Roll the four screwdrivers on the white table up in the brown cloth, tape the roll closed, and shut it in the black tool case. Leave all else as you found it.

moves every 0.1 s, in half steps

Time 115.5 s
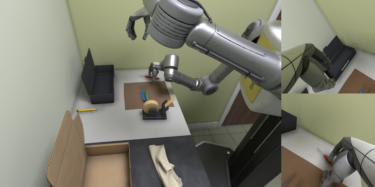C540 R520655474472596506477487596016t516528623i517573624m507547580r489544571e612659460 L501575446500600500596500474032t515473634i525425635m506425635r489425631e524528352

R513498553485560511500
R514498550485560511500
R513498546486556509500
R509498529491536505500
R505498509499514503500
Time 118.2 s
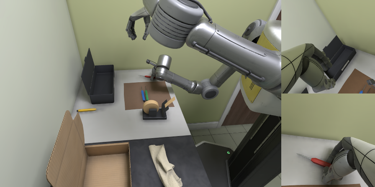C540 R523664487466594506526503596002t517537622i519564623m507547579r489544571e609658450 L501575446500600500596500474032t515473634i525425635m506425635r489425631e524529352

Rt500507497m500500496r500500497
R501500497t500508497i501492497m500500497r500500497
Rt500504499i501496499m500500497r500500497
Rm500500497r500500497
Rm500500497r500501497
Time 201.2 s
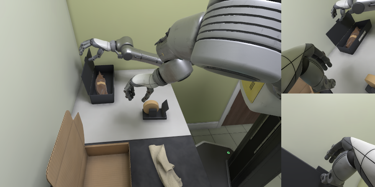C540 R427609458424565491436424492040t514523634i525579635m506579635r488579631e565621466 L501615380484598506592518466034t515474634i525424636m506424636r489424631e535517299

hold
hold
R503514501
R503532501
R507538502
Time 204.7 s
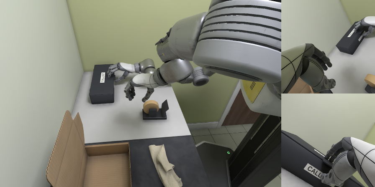C540 R461649462428569491431428491041t514523634i525580635m506581636r488579631e599650472 L501614380483598506592518466034t515474634i525424636m506424636r489424631e535517299

R501522502i500496500m500492499
R498522501
R498524501m500490499
Ri499494499m500489499
Ri499493499m500488498
hold
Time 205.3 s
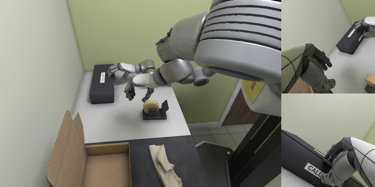C540 R461649462427568491432427491043t514523634i525581636m506583636r488579631e599650472 L501615380483598506592518466034t515474634i525424636m506424636r489424631e535517299

Ri500492499m500487498
R498520501m500486498
R502504499m500485498
R506484498i499491498m500485497
R521464500m500485497
R539448502501500496500m500490497
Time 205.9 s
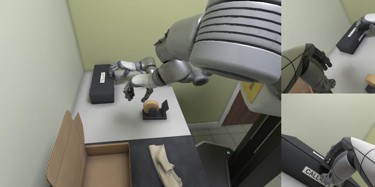C540 R462646462429570491430429491032t514523634i524572634m506570634r488579631e600650473 L501615380484598506593517466034t515474634i525424636m506424636r489424631e535517299

R549434503501500489500i500504501m500504501
R554426506502500480500i501506502m500510502
R561414506503500472500i501506501m500510502
R563412507504500467500m500506501
R541440504503498476500
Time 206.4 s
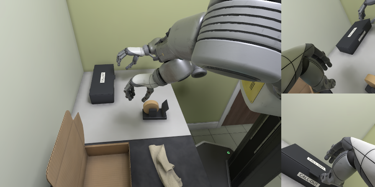C540 R479625464445583494417445490039t514523634i525578635m507578635r488579631e600644487 L501615380484598506592517466034t515474634i525424636m506424636r489424631e535517299

R517476501
hold
hold
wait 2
R501498502
R499500503
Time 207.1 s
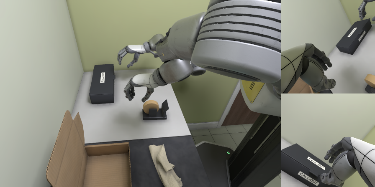C540 R480624464448585494416447489039t514523634i525578635m507578635r488579631e598642490 L501615380484598506592518466034t515474634i525424636m506424636r489424631e535517299

hold
hold
hold
hold
hold
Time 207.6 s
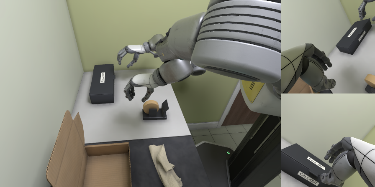C540 R479624464447585494416447489039t514523634i525578635m507578635r488579631e598642490 L501615380484598506592518466034t515474634i525424636m506424636r489424631e535517299

hold
hold
hold
hold
hold
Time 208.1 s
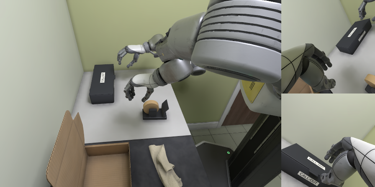C540 R479624464447585494416447489039t514523634i525578635m507578635r488579631e598642490 L501615380484598506592518466034t515474634i525424636m506424636r489424631e535517299

done
